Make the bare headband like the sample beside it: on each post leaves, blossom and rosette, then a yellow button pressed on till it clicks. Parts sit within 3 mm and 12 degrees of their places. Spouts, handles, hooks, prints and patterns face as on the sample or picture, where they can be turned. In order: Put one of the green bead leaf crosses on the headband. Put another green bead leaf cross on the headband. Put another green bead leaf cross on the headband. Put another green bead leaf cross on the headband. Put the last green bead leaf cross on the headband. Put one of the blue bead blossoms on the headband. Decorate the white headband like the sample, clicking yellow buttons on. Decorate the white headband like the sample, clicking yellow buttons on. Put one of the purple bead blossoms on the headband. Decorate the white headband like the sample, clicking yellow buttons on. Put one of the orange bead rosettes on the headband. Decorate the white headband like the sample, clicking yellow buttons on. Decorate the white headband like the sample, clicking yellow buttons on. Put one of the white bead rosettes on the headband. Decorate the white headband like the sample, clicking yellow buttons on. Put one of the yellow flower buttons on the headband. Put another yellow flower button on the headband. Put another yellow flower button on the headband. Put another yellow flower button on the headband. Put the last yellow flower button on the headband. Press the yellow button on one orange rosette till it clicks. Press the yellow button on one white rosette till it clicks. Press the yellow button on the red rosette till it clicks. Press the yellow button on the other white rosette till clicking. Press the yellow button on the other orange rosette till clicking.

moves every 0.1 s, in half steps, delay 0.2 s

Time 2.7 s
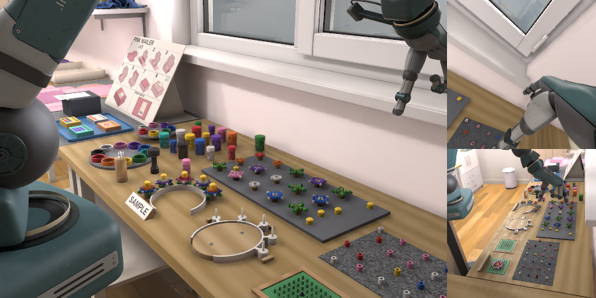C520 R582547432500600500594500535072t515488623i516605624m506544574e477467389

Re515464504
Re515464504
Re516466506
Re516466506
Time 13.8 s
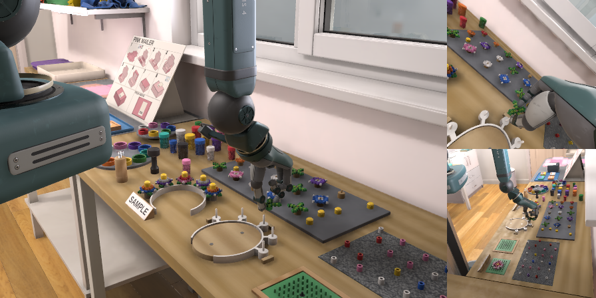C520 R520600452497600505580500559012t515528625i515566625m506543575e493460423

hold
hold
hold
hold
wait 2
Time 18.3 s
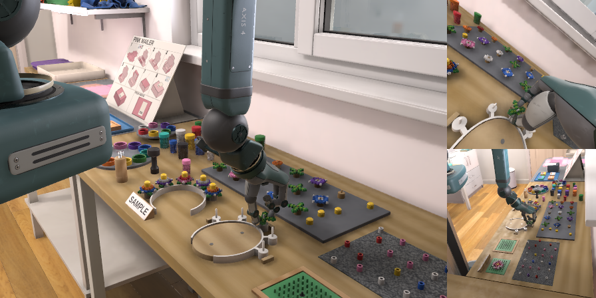C520 R518606450493599510585501552012t515528625i515566625m506543575e496466425

Rt500494500i500506500
hold
Ri500505500
hold
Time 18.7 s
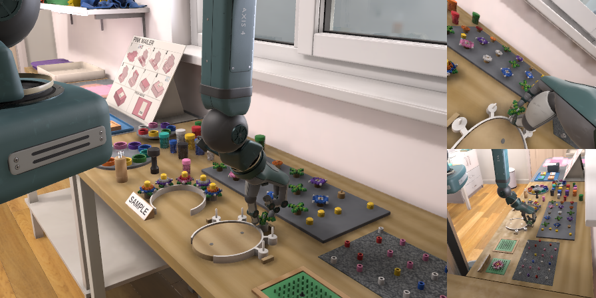C520 R518606450493599510586501551013t515527625i515566625m506543575e496466425

hold
hold
R500492500
R500480500
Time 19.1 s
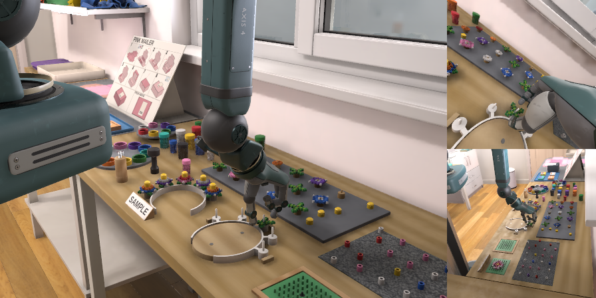C520 R518606450493599510586501552020t515522625i515571626m506544575e496466425

R503470503503502500500
R511466509506508502500
R524470515510514503500
R537480524515520504500
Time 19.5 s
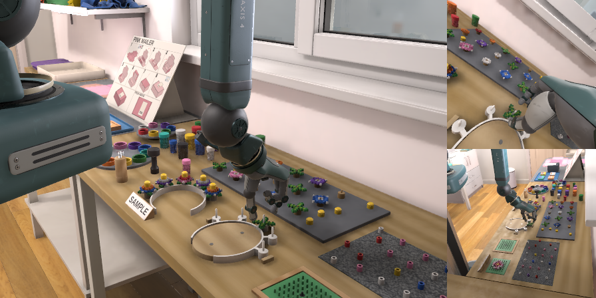C520 R518603450494599511586500551020t515522625i515571626m506544575e495463424

R546492529518524507500
R551498530519526508500
R551504530520526507500
R551512530520526507500
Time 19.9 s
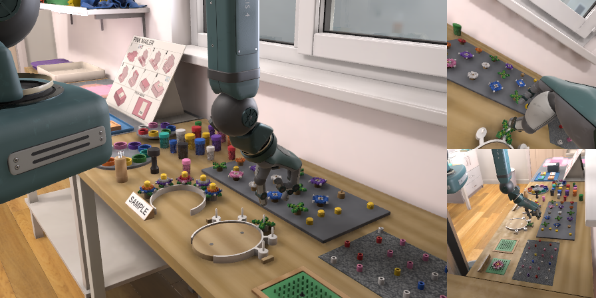C520 R525598455492598521592499539020t515522625i515571626m506544575e495461422

R542522525518522507500
R528536516512516505500
R515538507507508501500
R506532502
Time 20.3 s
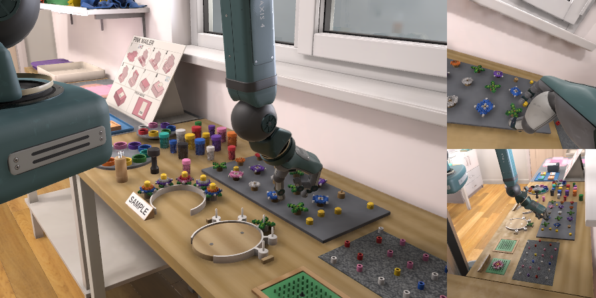C520 R535600462492593535598500522020t515522625i515571626m506544575e498466423

R503520500
hold
hold
hold
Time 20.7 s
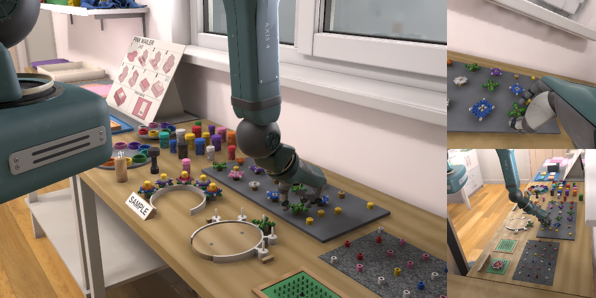C520 R537607463493592538598500519020t515522625i515571626m506544575e500473424

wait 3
Rt501504499i500498499m500500499
Rt501505499i500497499m500500498
Rt501503500i500499500m500500499
Rt500503500i500499500m500500499
Rm500500498
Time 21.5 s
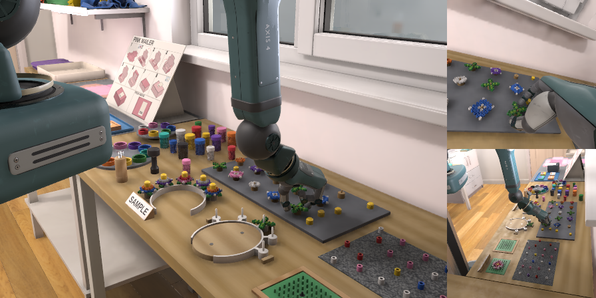C520 R537607463493592538598500519016t515526624i515569625m506544573e500473424

hold
Ri500499500m500500498
Ri500501500m500500502
Rt500501500i500499500m500500501
Rm499500500
Rt500499500i500497500m500500502
Rt500502500i500499500m500500501
Rt500499500i500498500m500500502
Rt500503500i500499500m500501500
Rt500499500m500500501
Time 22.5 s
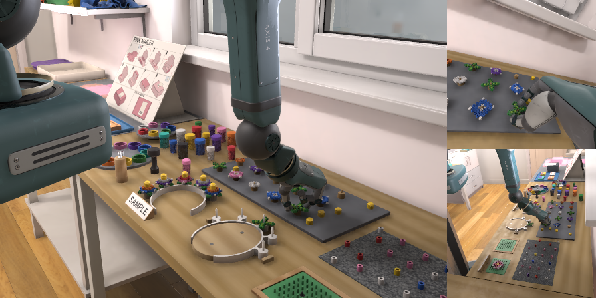C520 R537607463493592538598500519013t515528624i516567625m506543573e500473424

Rt500502500m500500499
Ri500499500m500500498
Rm500500497
Rt500502500m500500497
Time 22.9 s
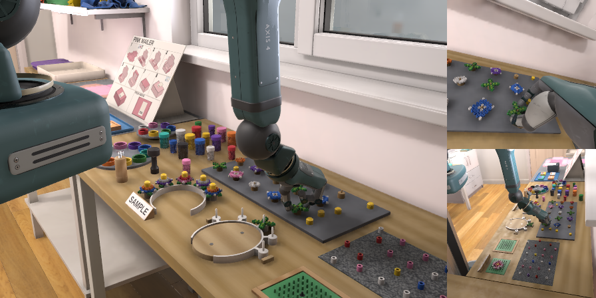C520 R537607463493592538598500519012t515529624i516567625m506544574e500473424

hold
hold
hold
Rm500500501
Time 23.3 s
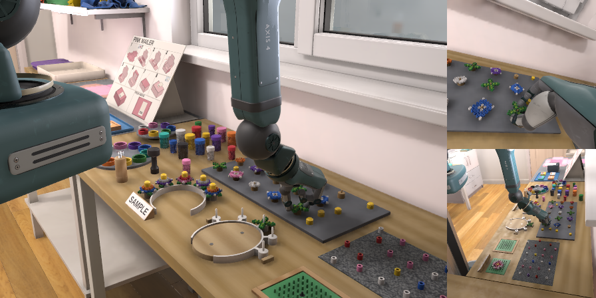C520 R537607463493592538598500519011t516530624i516567625m506544570e500473424

hold
hold
Rt500501500
Rm500500501
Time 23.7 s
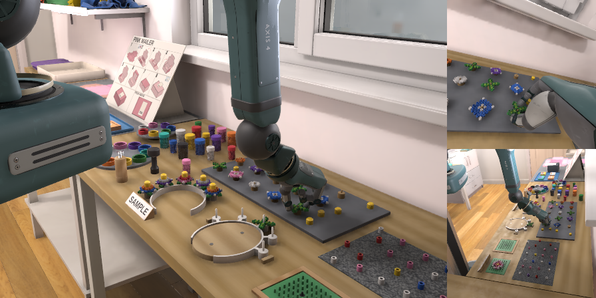C520 R537607463493592538598500519010t516530624i516567625m506544571e500473424

hold
hold
R500496500
R500492500
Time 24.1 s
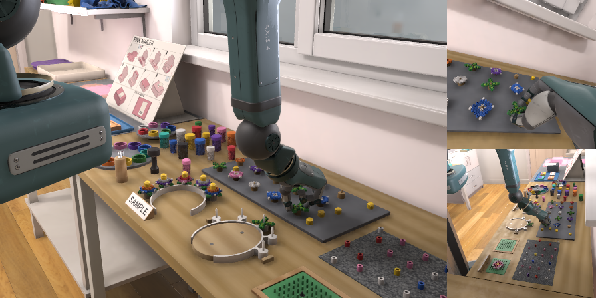C520 R537607463493592538598500519011t515530625i516567625m506543572e500473424

R500488500
R500490500
R500494500
hold
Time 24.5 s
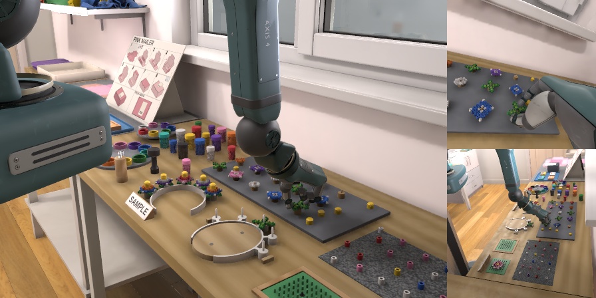C520 R537605463493592538598500519011t515530625i516567625m506543572e500472424

R500498500
hold
hold
hold
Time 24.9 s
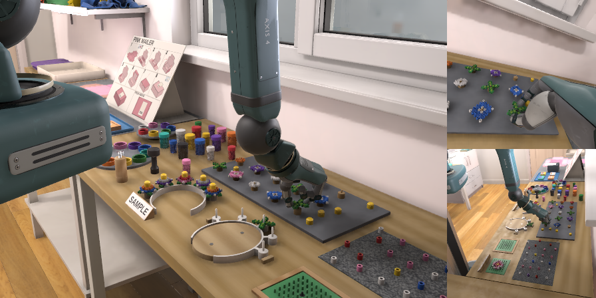C520 R537605463493592538598500519011t515530625i516567625m506543572e500471424

R500490497
R495478490
R482468472500502500500
R469468450500504500500
R456478428500506500500
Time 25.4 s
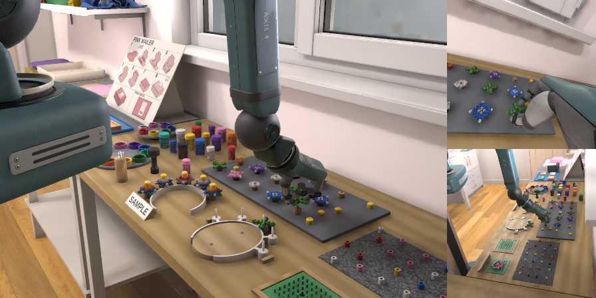C520 R536602462493592538598500519011t516530625i516567625m506543572e499469423

R448492419500508500500
R448504422499510502500
R454512427499510502500
R467520449
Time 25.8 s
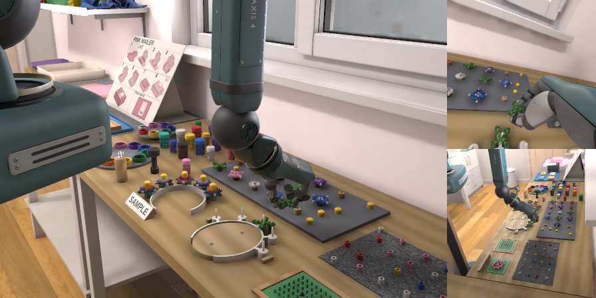C520 R527598447495592539599500514011t516530625i516567625m506543572e499463419

R481522470500504500500
R492516488
hold
hold
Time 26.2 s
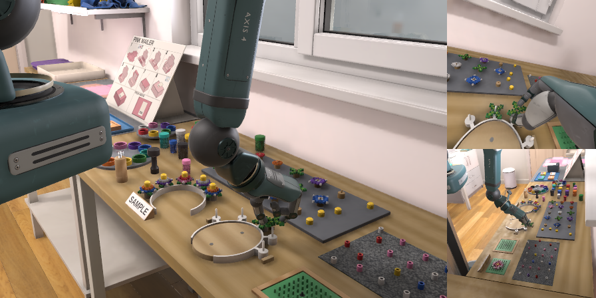C520 R521602438496592539600500509011t516530625i516567625m506543572e502466417

hold
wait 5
R500504500
R498506499
R498506499
